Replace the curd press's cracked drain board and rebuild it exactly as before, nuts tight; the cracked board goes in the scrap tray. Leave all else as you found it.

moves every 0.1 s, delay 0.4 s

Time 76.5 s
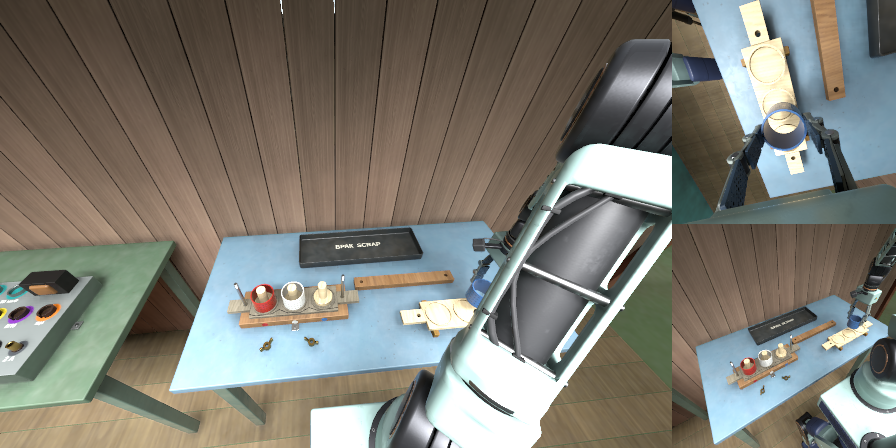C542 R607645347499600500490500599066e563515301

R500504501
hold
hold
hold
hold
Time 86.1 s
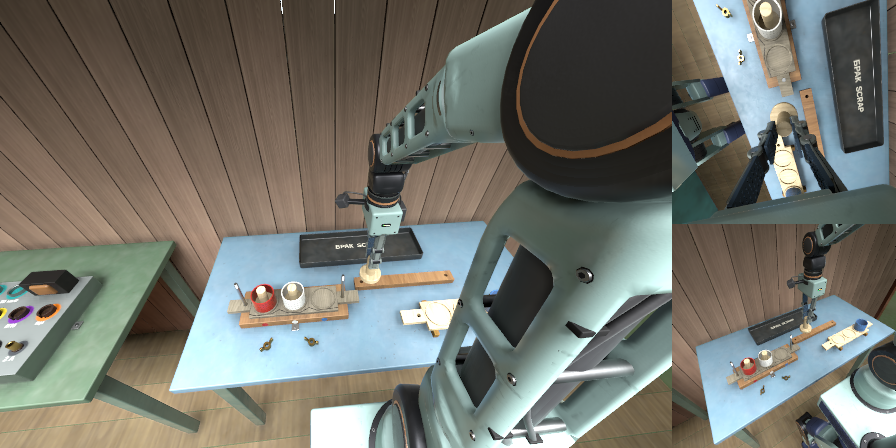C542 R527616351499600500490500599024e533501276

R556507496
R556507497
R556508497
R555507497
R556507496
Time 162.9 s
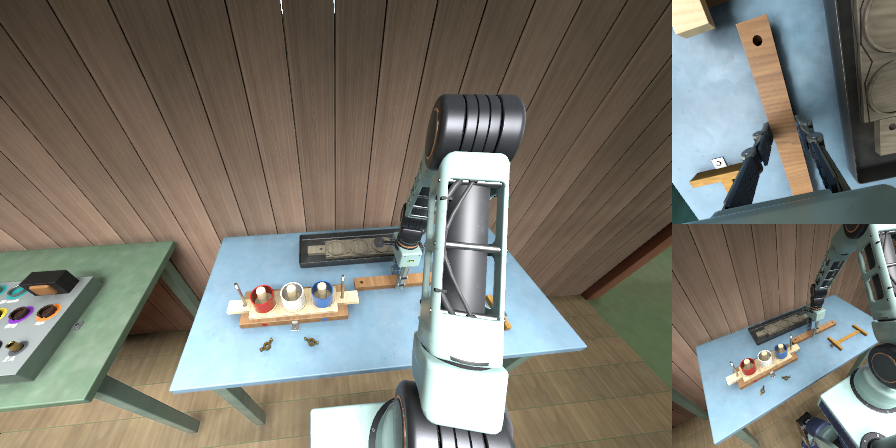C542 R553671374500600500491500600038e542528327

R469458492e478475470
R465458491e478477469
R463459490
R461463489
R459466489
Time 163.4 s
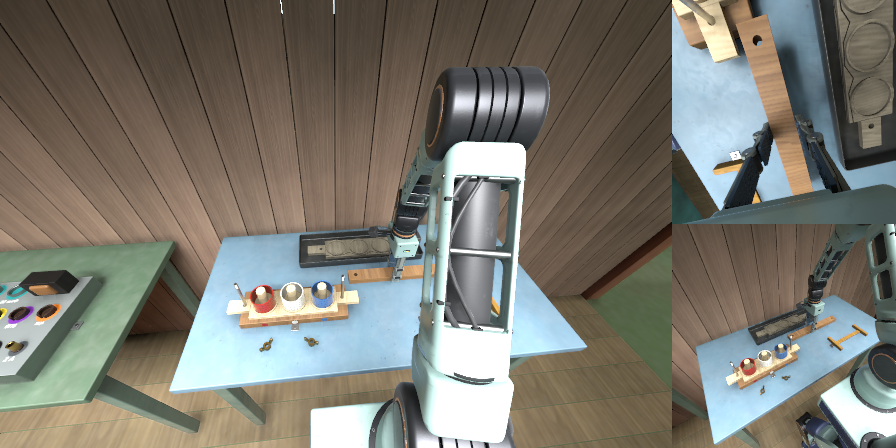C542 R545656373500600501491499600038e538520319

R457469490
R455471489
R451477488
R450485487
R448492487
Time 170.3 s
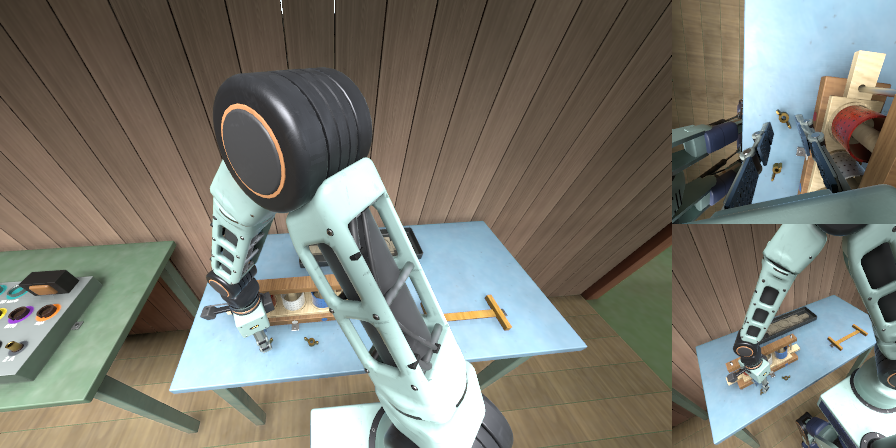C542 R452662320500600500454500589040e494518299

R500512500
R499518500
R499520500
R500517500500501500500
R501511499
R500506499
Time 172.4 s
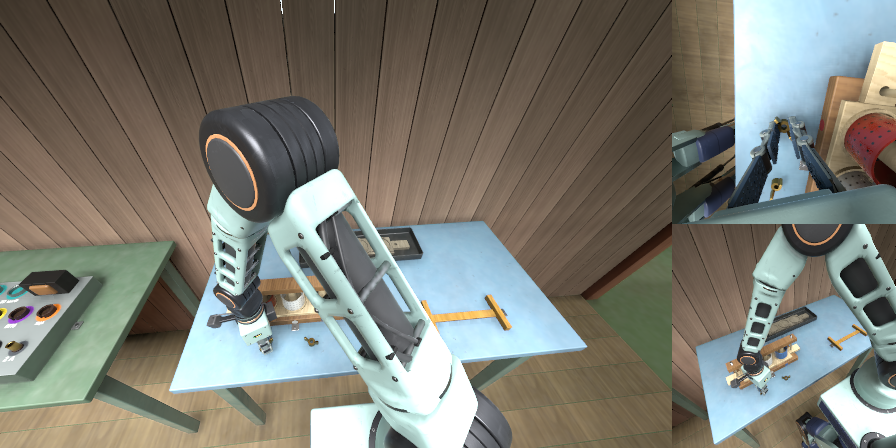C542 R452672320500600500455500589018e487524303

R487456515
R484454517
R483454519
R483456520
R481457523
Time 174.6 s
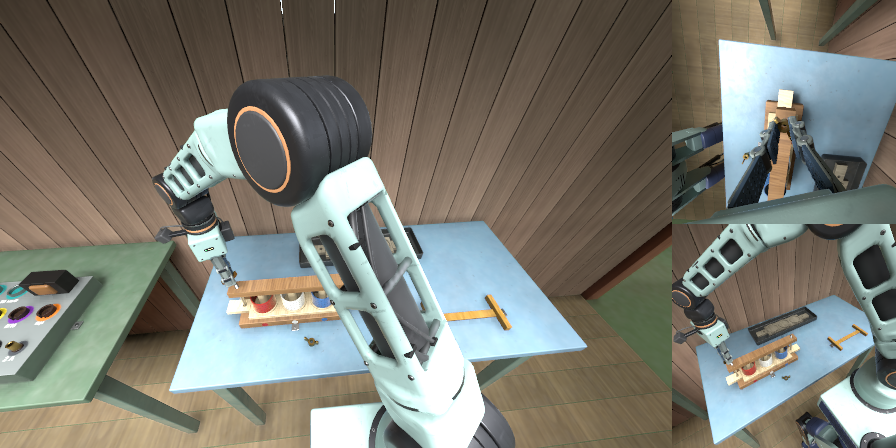C542 R430630346500600500454500589018e494519303

R500508500
R500508500
R500507500
R500505500500503500500
R500503500500519500500
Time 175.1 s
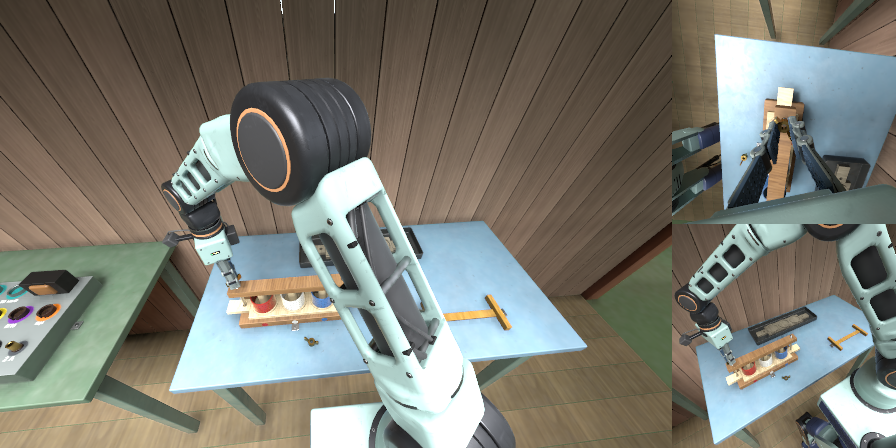C542 R431634346500600500454500589018e494520304

R501502499500537500500
R501502499500545500500
R501502499500544500500
R501502499500529500500
hold
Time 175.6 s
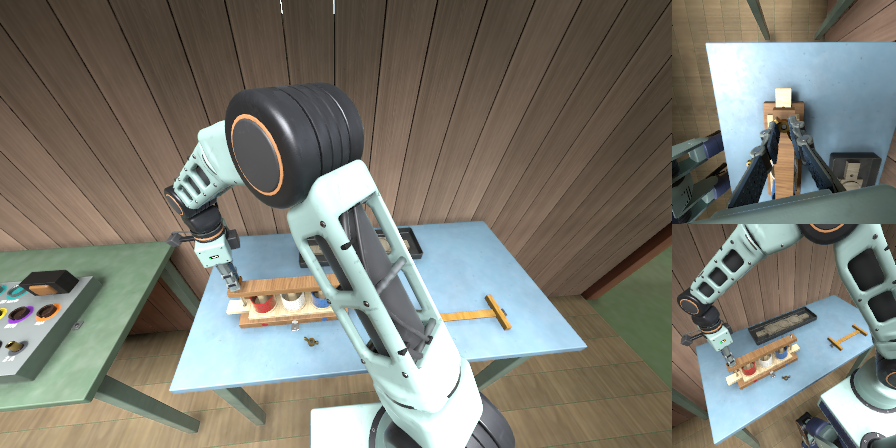C542 R431636347500600500480500598018e492521303

R501502499500502500500
hold
R500500500500500500500
hold
hold
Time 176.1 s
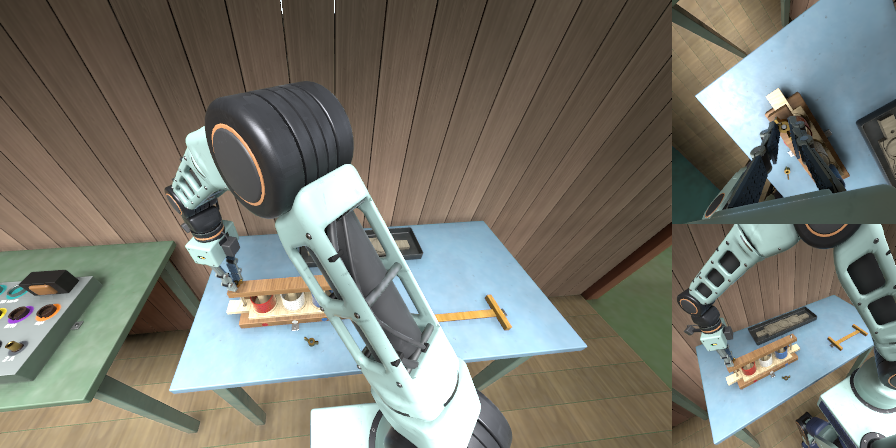C542 R431636347500600500522500598018e490521301

hold
R500500500500500500512
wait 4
R500499500
R501496499
R502488497
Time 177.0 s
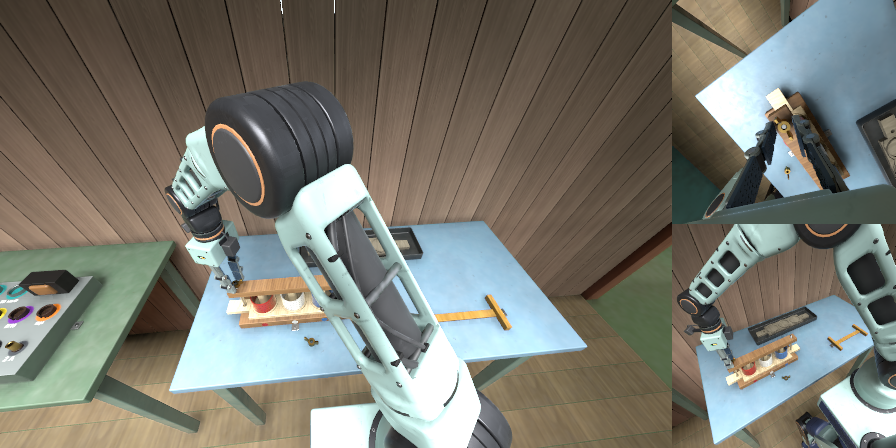C542 R431636347500600500522500598030e490521301

R503481494500501500470
R505489489
R507503485
R505510488
R502510494
R496506497500498500500
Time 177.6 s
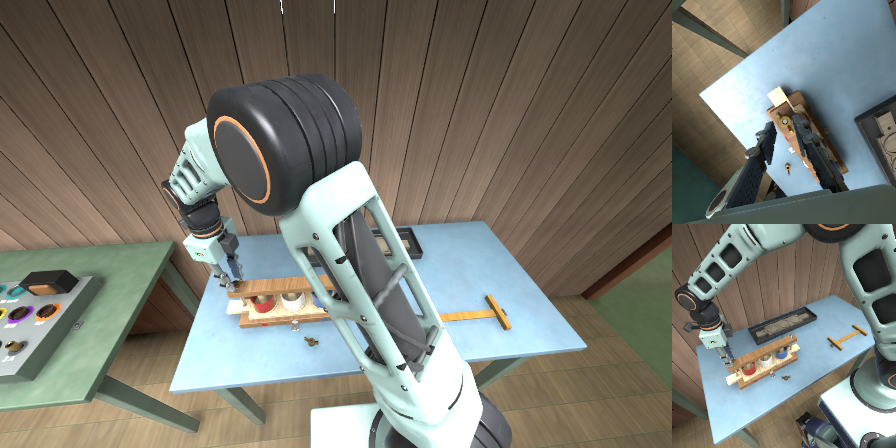C542 R432631345500600500522500597030e492518299

R490502497500497500500
R483500500500495500500
R478500506500494500500
R480501517500493500500
R488501527500493500500
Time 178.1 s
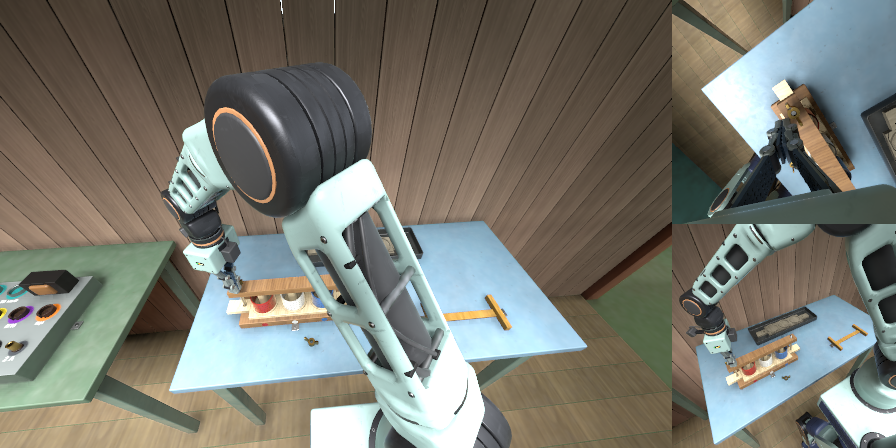C542 R433634340500600500521500598000e492517297

R503500531500492500500
R518500529500492500500
R529500514500492501500
R533500499501492501500
R528500483501491500500
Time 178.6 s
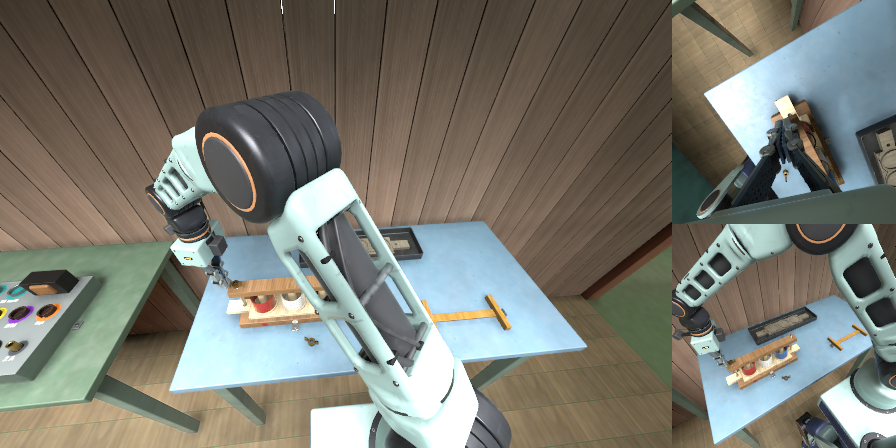C542 R424634346500600500511500599000e487523302

R516499471500491500500
R500500467500492499500
R484500471500492499500
R472501484499492499500
R466501498499492500500
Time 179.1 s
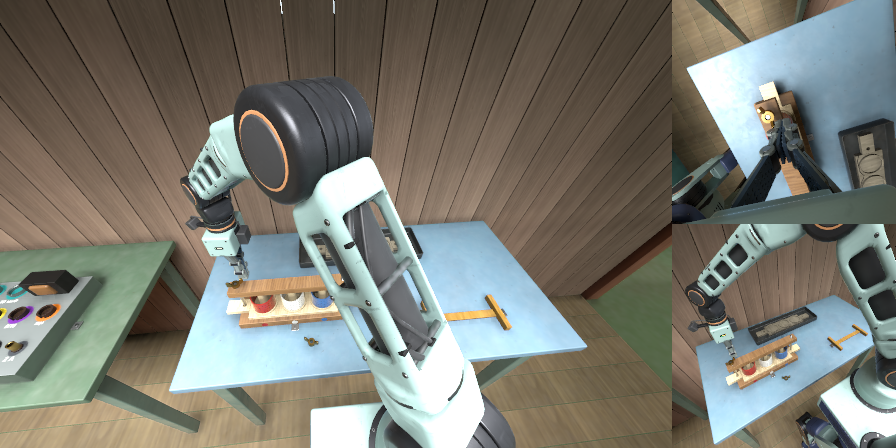C542 R437634351499600500495500600000e495519303

R471500514500492500500
R482500527500492500500
R498500533500492501500
R514501532500492501500
R527500519500491501500
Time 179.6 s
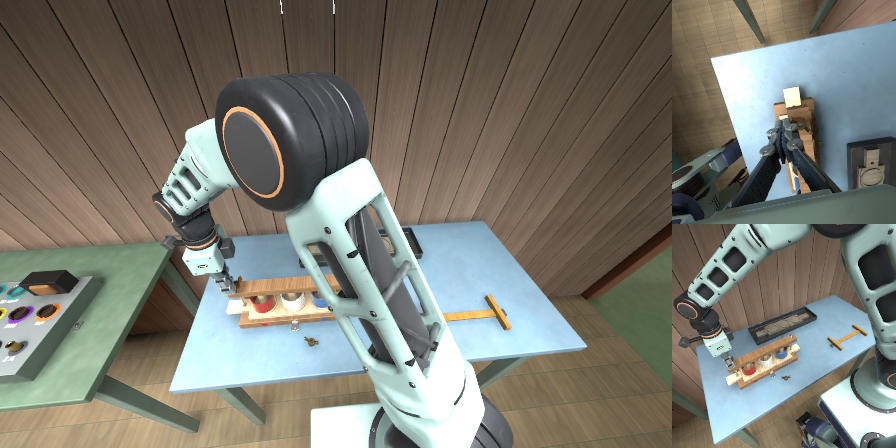C542 R429634340500600500480500598000e492519300

R533500505501491500500
R530500488501492500500
R520499474500492500500
R505499468500492499500
R489500469500492499500
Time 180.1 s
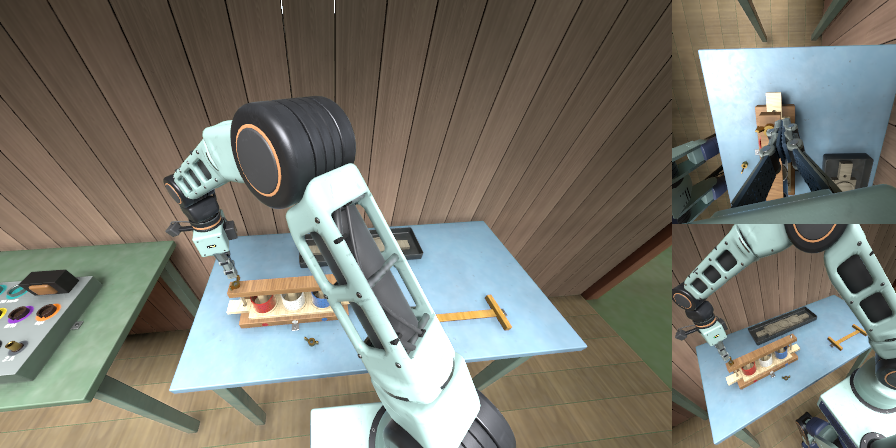C542 R430634353500600499465501594000e493524308

R475501479499492499500e486503494
R467500492499492500500
R469500510500492500500
R478501525500492500500
R493500532500492501500
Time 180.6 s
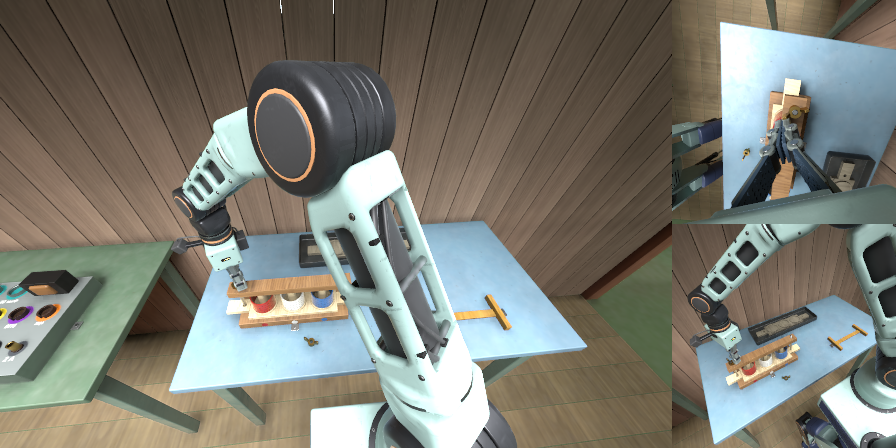C542 R435634341500600500450500587000e496517301

R509500532500492501500
R524500522500492501500
R532500510500492500500
R531500492500491500500
R523499478501491500500
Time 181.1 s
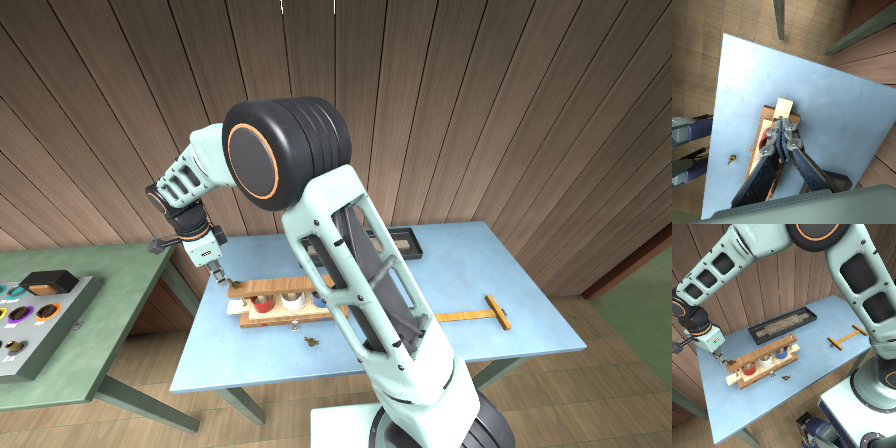C542 R424635348501600500438501579000e491524307

R510499472500493500500
R496500474500494500500
R488501481499494499500
R486500487499495499500
R490497495
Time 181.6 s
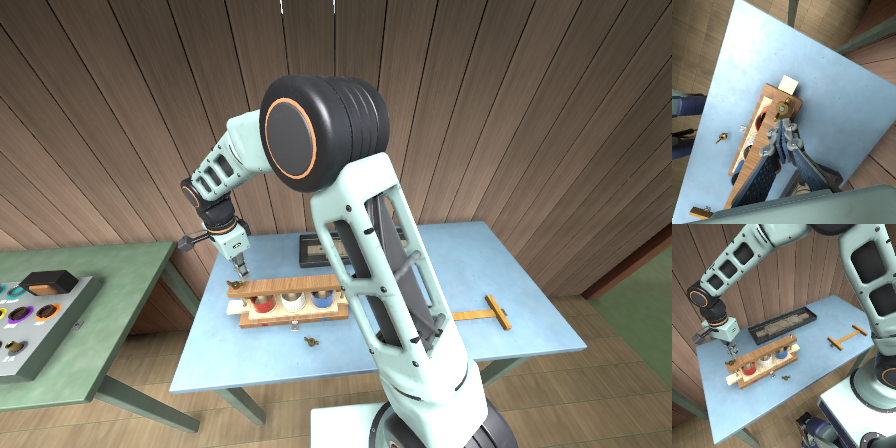C542 R438634348500600500426499567000e500518305

R497494500500499500540
R498491507500500500540
R495490514500500500540
R494493516500500500533
R495497511
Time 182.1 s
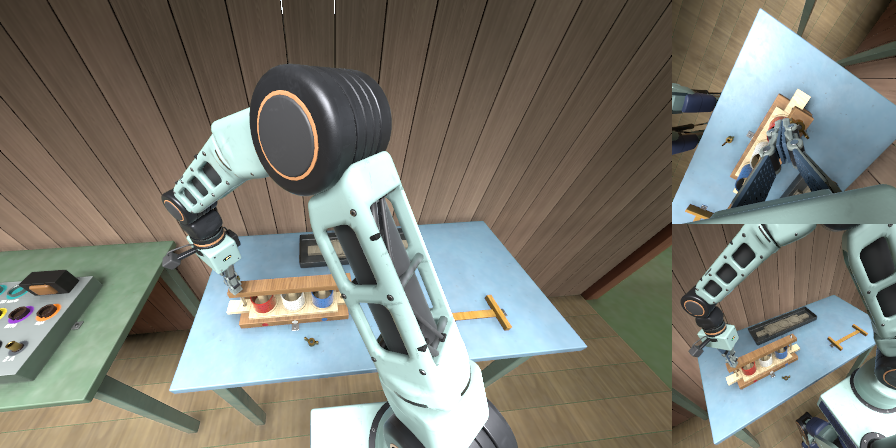C542 R434634341500600500421500561000e499518304

R497499505
hold
hold
hold
hold
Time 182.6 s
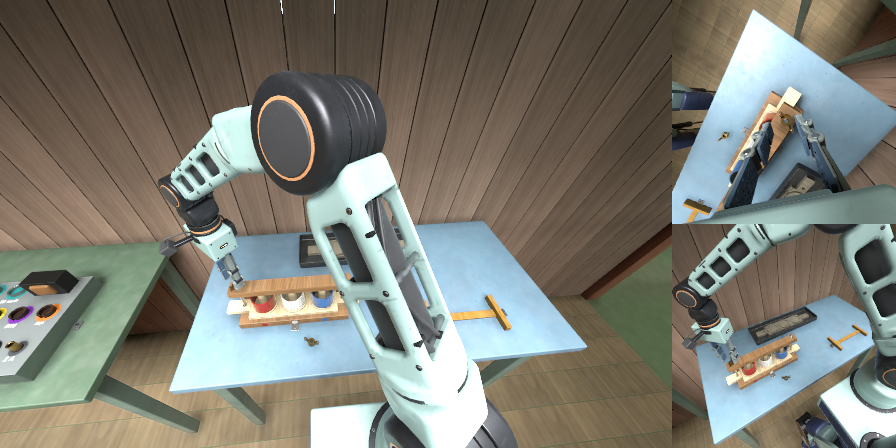C542 R431630346500600500421500561040e498520306

R500500500500500500489
hold
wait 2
R502501500
R504501500
R508502500500500500471
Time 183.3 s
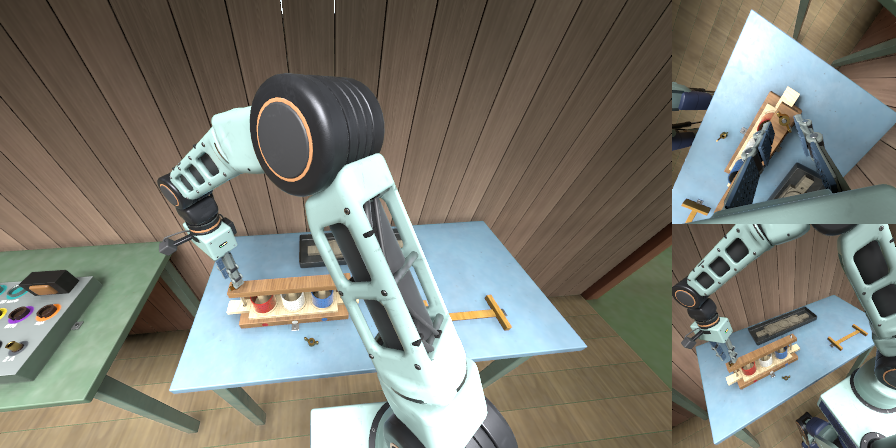C542 R431630346500600500421500561032e497520306

R514506499
R516509499
R510509499
R503507497
R499504492500501500500
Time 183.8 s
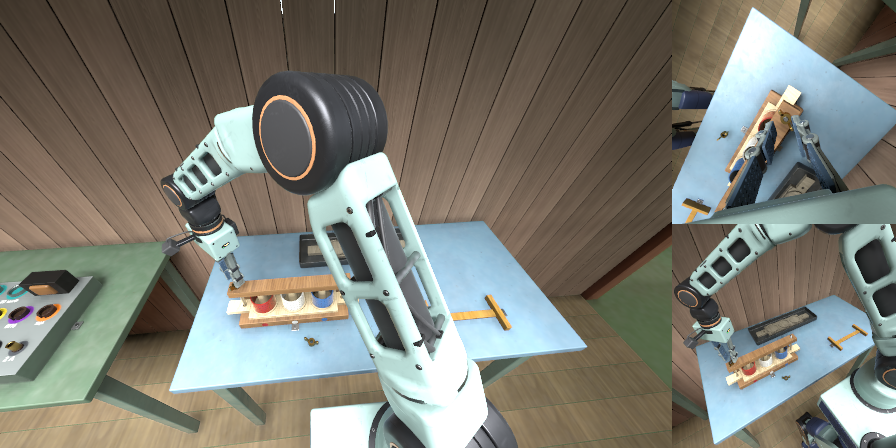C542 R433631346500600500421500561028e499519306

R495501486500502500500
R488499484500503500500
R479500487500504500500
R472500498500504500500
R472500511500504500500
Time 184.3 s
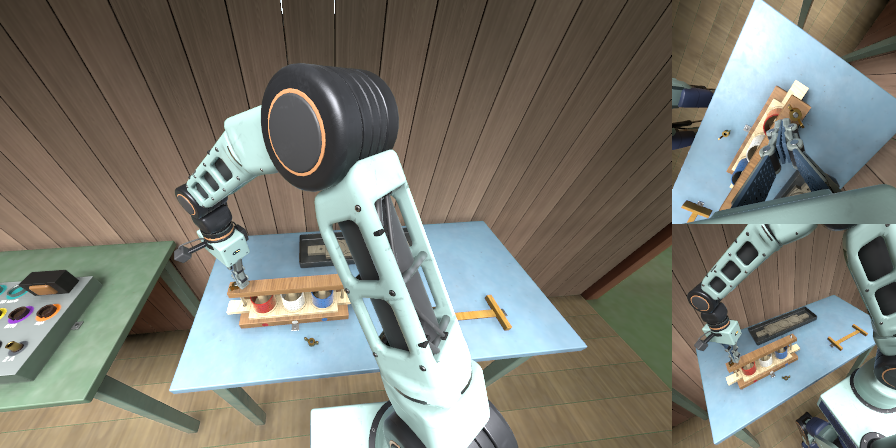C542 R437635344500600500421500562000e500518304

R479500524500505500500
R494500532500505500500
R512501531500504501500
R525500522500504501500
R533500507500505501500
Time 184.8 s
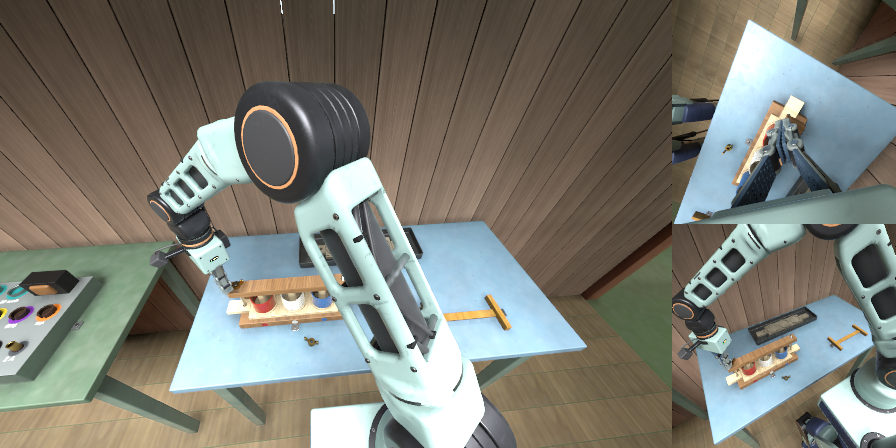C542 R425634343500600500426500567000e492524307

R531499489500505500500
R522499474501504500500
R507500468500504499500
R488500469500504499500
R475500478500505499500
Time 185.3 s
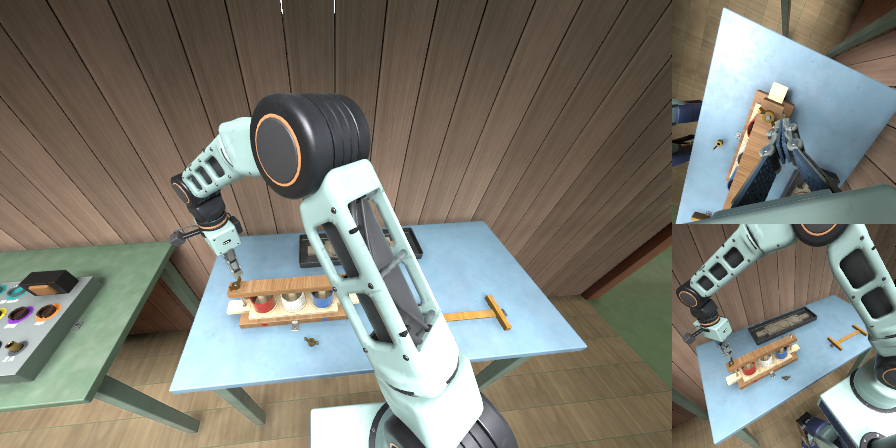C542 R433635353500600499432500573000e497523310

R468500492499505500500
R469500509499504500500e478516507
R479501525500504500500
R491500530500504501500
R507500527500504501500
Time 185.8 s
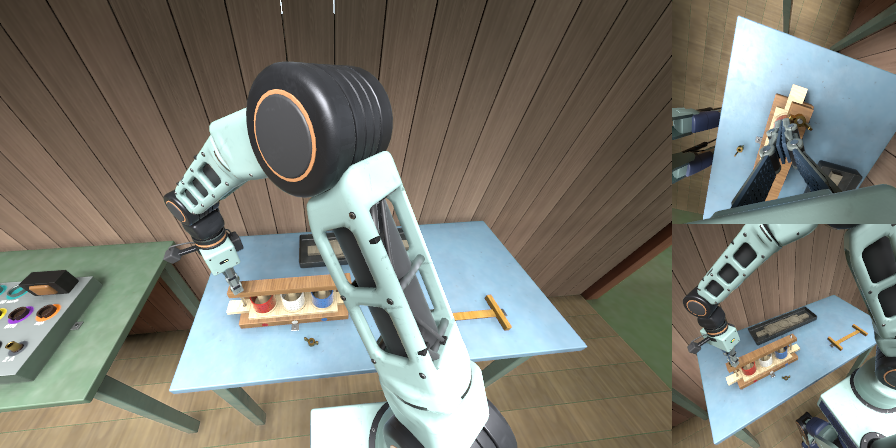C542 R432634340500600501439500579000e495519303

R516500520500504501500
R517500511501503501500
R515499504501502500500
R507496500
R501492496500500500540
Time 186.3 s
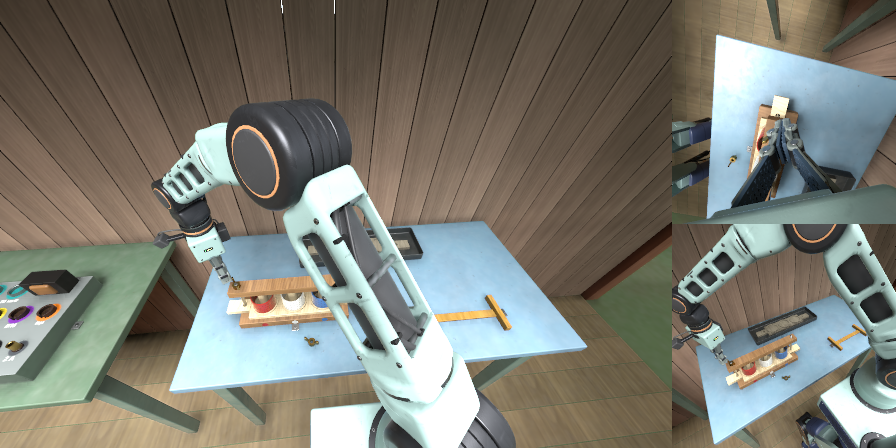C542 R426634350500600499445501583000e491525308

R499490488500500500540
R500490483500500500540
R500494486500500500535
R501499492
hold
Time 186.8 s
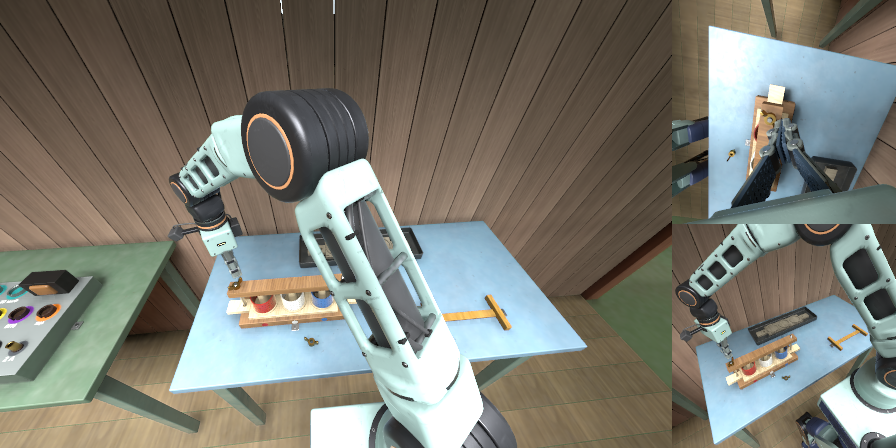C542 R431633352500600500448500585000e495522307

hold
hold
R500500500
hold
hold
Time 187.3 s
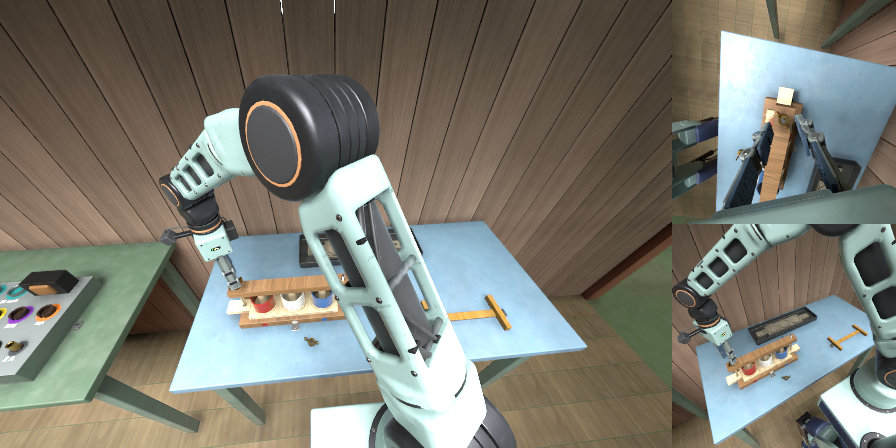C542 R431630347500600500448500585040e496519304

R500503500
R500506500
R500513500
R501517500
R501515500
R500508501
R500503500
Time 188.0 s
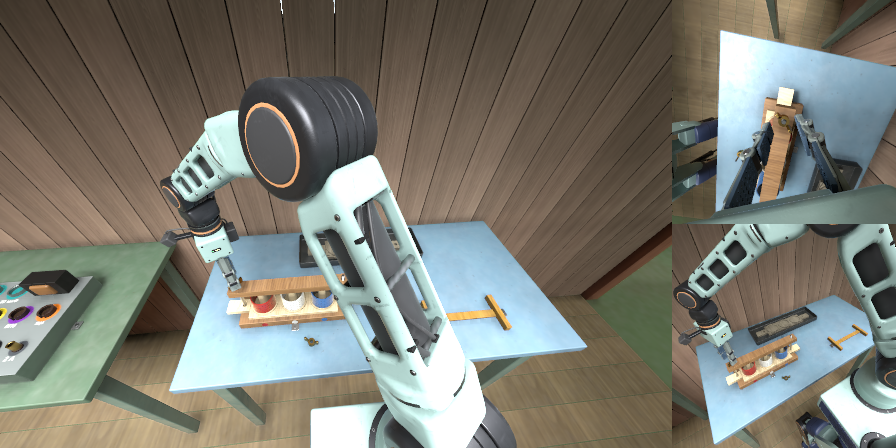C542 R431633347500600500448500585040e495520305

hold
R500500500
R500500500500500500460
hold
hold
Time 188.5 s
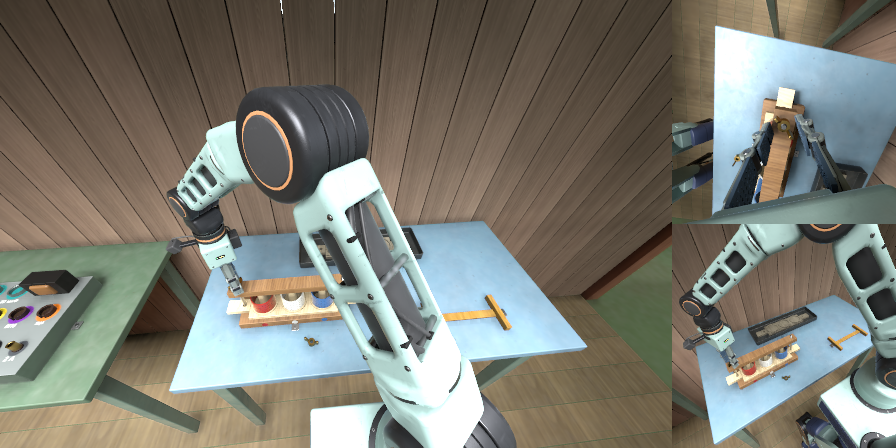C542 R431637347500600500448500585040e494521306

hold
hold
hold
hold
hold
R500500500500516500500
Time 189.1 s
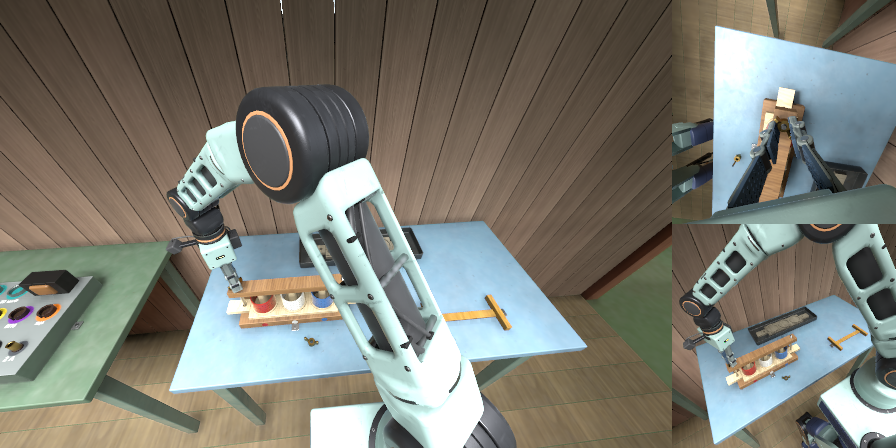C542 R431637347500600500448500585018e494521306

R500500500500532500500
R500500500500538500500
R500500500500538500500
R500500500500537500500
R500500500500537500500
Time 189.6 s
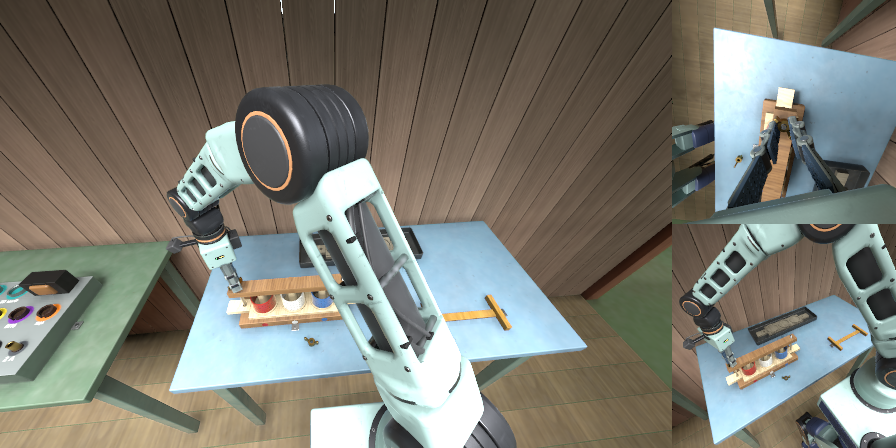C542 R431637347500600500456500590018e494521305

R500500500500537500500
R500500500500537500500
R500500500500532500500
R500500500500525500500
R500500501500523500500
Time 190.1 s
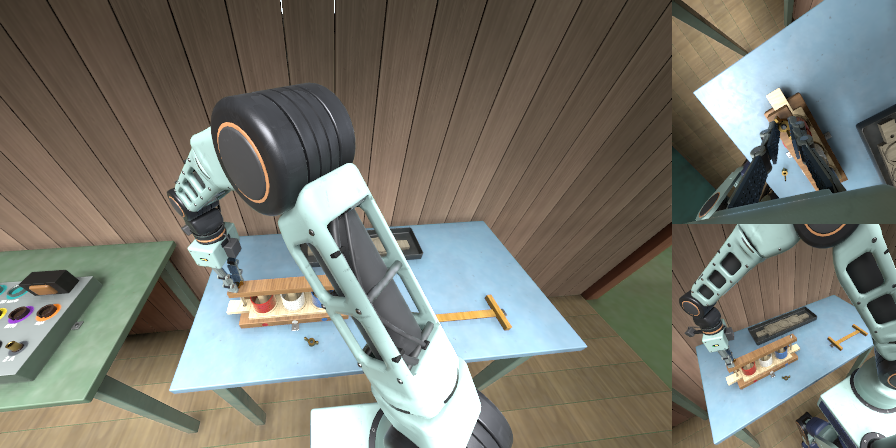C542 R431637347500600500531500595018e490521301

R500500501500522500500
R500500501500522500500
R500500501500521500500
R500500501500522500500
R500500501500522500500
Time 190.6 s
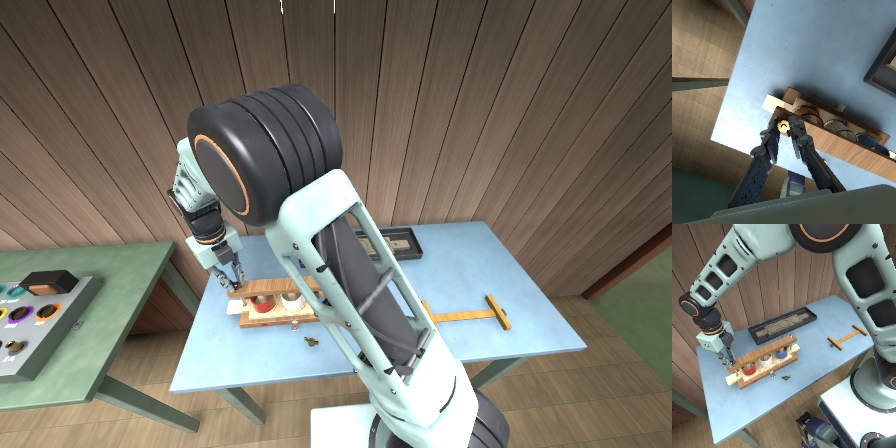C542 R431637347500600500572500569018e488521298

R500500501500522500500
R500500501500522500500
R500500501500522500500
R501500500500523500500e493501492
R500500500500495500500e501500501
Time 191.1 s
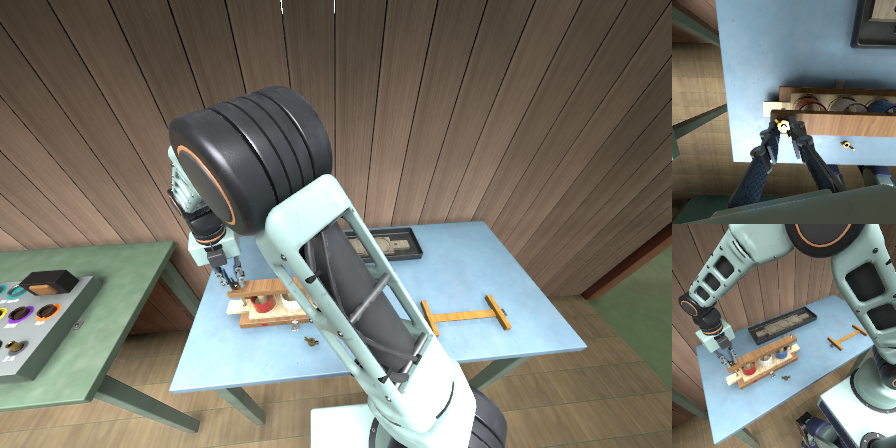C542 R431637347500600500594500535018e486521296

hold
hold
hold
hold
R500500500500506500500
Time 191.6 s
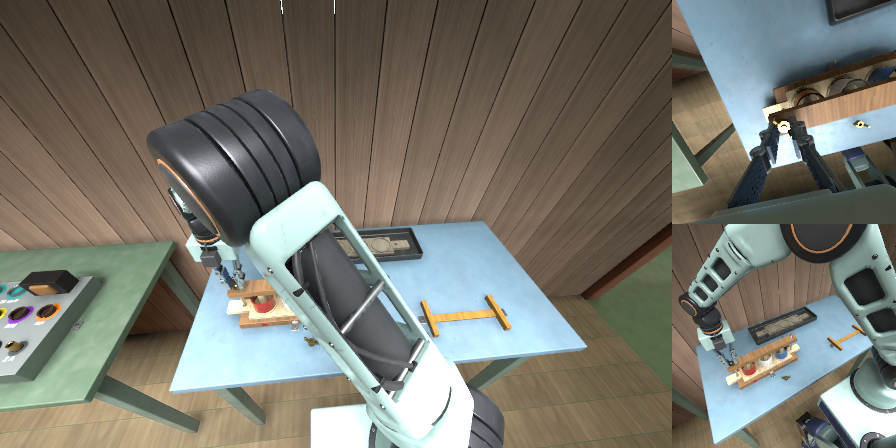C542 R431637347500600500599500512019e484521295

R500500500500511500500
R500500500500509500500
hold
R500500500500503500500
hold
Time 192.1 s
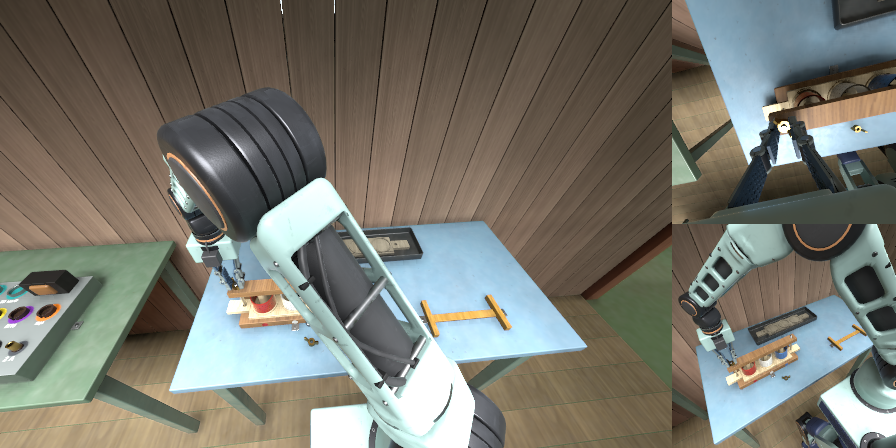C542 R431637347500600499600500509019e484521295

R500500500500503500522
hold
hold
hold
hold
R500497500
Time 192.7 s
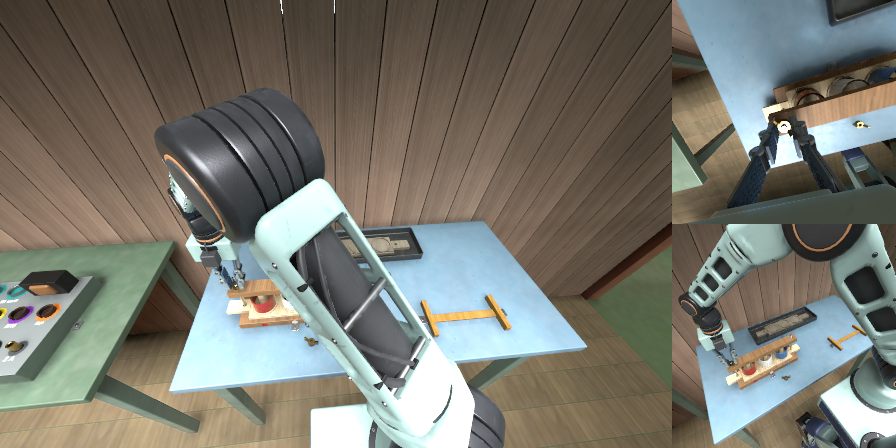C542 R431637347500600499600500506031e484521295

R500493500
R500483500
R503475498500499500500
R514475493500494500500
R527483488500488500500
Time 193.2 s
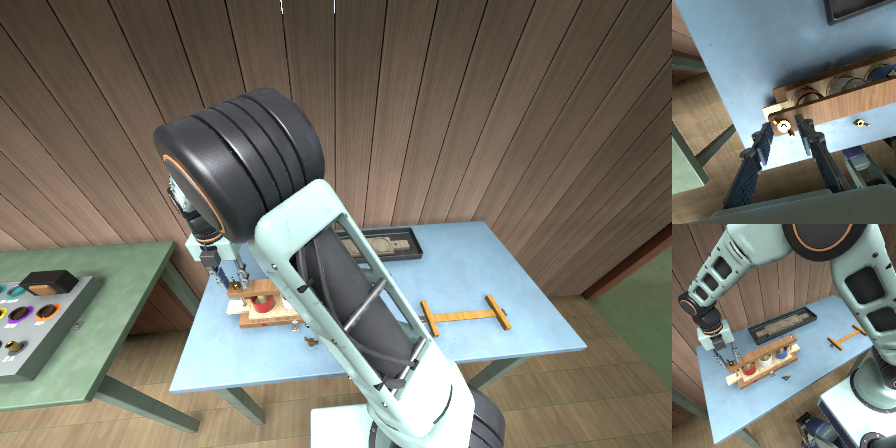C542 R431636347500600500600500505041e485521294

R535494484500484500500
R540504482500482499500
R540514481499482499500
R540522481499482499500
R540528482500483500500
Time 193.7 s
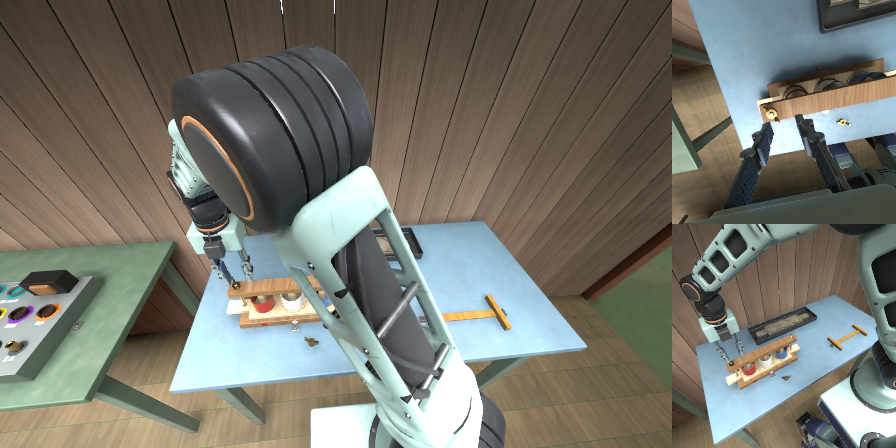C542 R439626343499600500598501518041e492515290

R538530483500483500500
R538532483500483499500
R536532483500484499500
R536532483500484500500
R534531484500485500500
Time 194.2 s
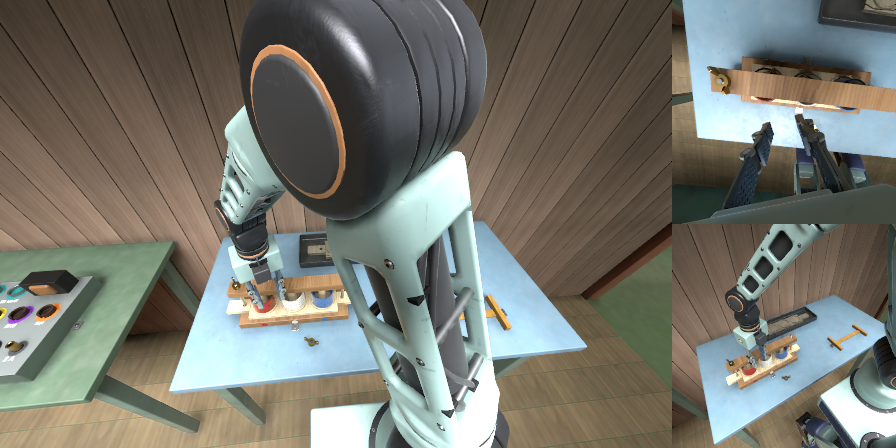C542 R463639332499600500586501552041e506508286

R527530487500488499500
R518528492500492499500
R509520496500496500500
R503511499
hold
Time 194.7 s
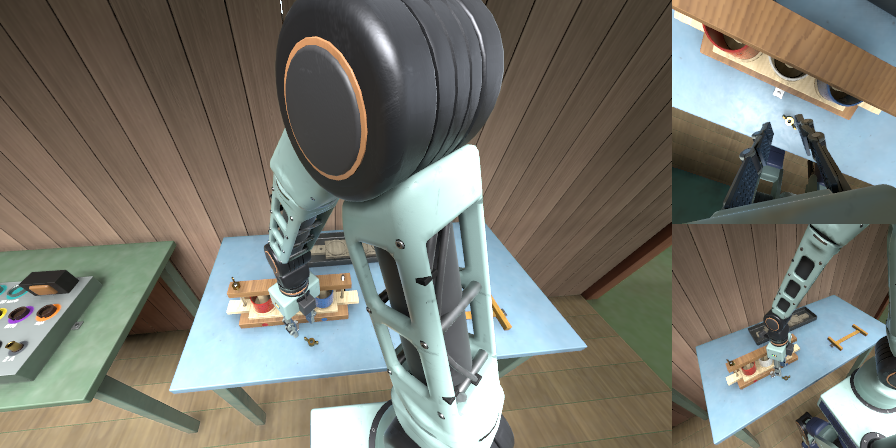C542 R481656324500600501568500573041e507509291

R500501500
hold
hold
R500502500
R500505500500499500500
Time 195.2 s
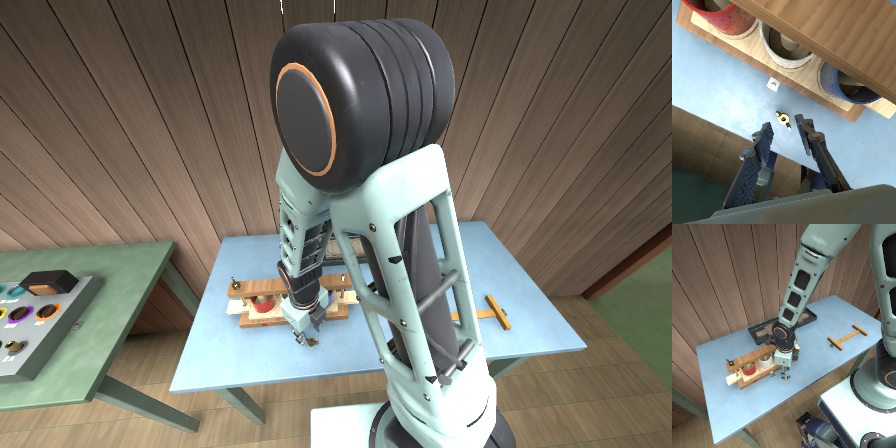C542 R483662323500600501565500576041e505511295

R500511499
R500517499500499500500
R500520498
R500518499
R500512500
R500506500
hold
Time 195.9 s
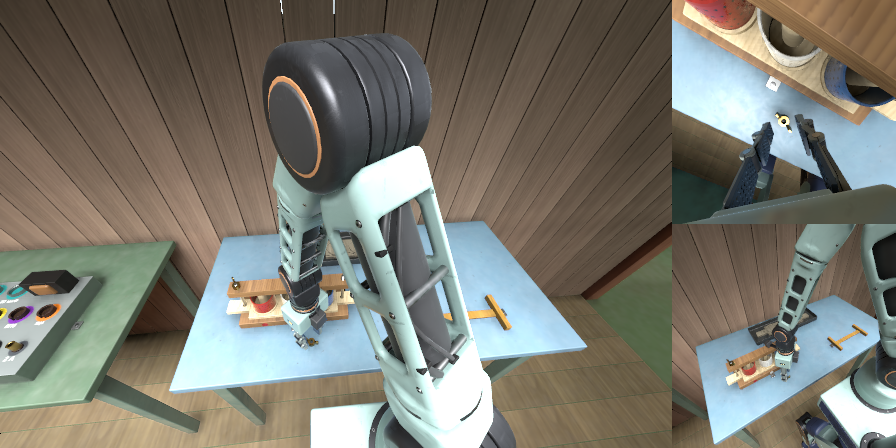C542 R483666323500600500564500576041e502514299

hold
R500500500500499500460
R500500500
hold
hold
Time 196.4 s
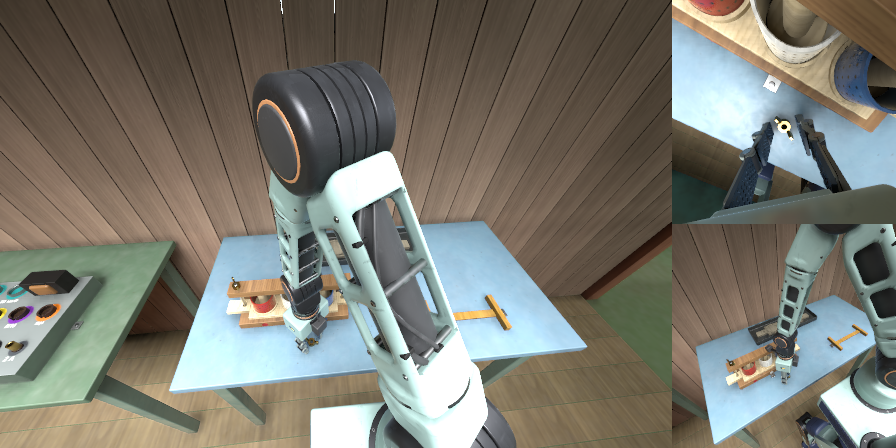C542 R483672323500600501564500577041e499518303

hold
hold
hold
hold
R500497500
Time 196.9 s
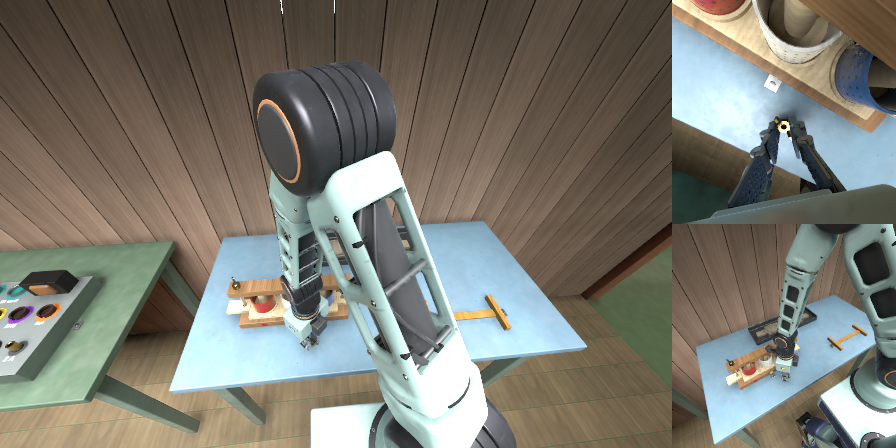C542 R483672323500600500564500577018e499518303

R500491501
R502480503
R505469507
R509459513
R512455519
